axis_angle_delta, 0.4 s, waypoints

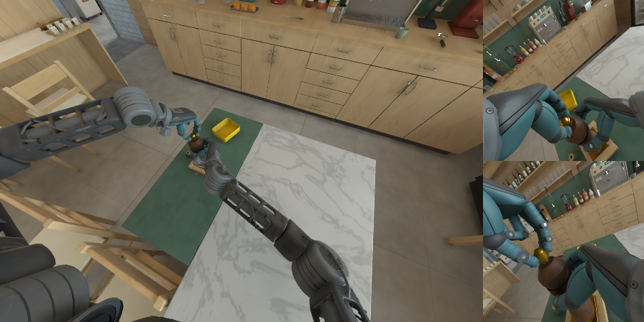R 496 358 131, 6 88 -46, 100 -7 -1, 46, tips 15 16 124, 21 77 125, 4 77 126, -13 73 121. L 495 359 213, 1 0 -100, -99 16 -1, 17, tips 14 -30 124, 24 -62 125, 6 -63 125, -10 -42 56. Base. Head 25 59. Camera 221 29 675, 47 22 -86, 43 -90 0

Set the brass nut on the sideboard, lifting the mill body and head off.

right position: 0.0 0.0 0.0; rotation: 0.74 0.51 -0.43 0.1; gripper: 3.2; thumb: 0.1 1.7 -0.3; index: -0.1 -1.0 -0.2; middle: 0.0 -0.4 -0.1; ring: 0.0 -0.3 -0.1
left position: 0.1 0.0 0.1; rotation: -0.01 0.00 1.00 45.3; gripper: 0.2; thumb: 0.2 -1.9 -0.6; index: -0.1 0.8 -0.3; middle: -0.1 1.0 -0.4; ring: 0.0 0.0 0.0
base: 0.0 0.0 0.0
